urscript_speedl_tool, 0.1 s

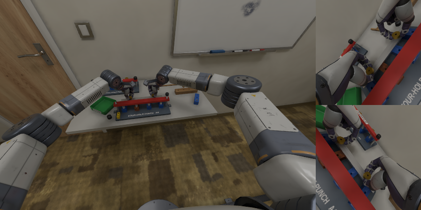R -30 462 586, 1 100 0, -53 1 85, 19, tips 15 30 124, 23 64 125, 5 64 124, -9 40 59, -21 40 53. L -188 463 562, 0 100 0, -24 0 -97, 19, tips 15 -29 124, 24 -63 124, 6 -64 124, -9 -40 59, -21 -40 54. Base. Head -9 44. Camera 519, 0 69 72, 100 0 0

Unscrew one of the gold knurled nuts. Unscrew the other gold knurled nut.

speedl(in_tool([-0.006, 0.000, -0.008, 0.02, 0.02, -1.35]), a=5) # right
rq_move(245) # right
set_thumb([-0.011, -0.019, 0.005]) # right
set_index([0.000, 0.000, 0.000]) # right
set_middle([0.001, 0.015, 0.001]) # right
set_ring([0.000, 0.000, 0.000]) # right
set_little([0.000, 0.000, 0.000]) # right
speedl(in_tool([0.000, 0.000, 0.000, -0.04, -0.05, -1.36]), a=5) # left
rq_move(245) # left
set_thumb([0.000, 0.000, 0.000]) # left
set_index([-0.007, 0.014, -0.002]) # left
set_middle([0.003, 0.012, 0.000]) # left
set_ring([0.000, 0.000, 0.000]) # left
set_little([0.000, 0.010, -0.007]) # left
set_base([0.000, 0.000, 0.00])
set_head([0.00, 0.00])
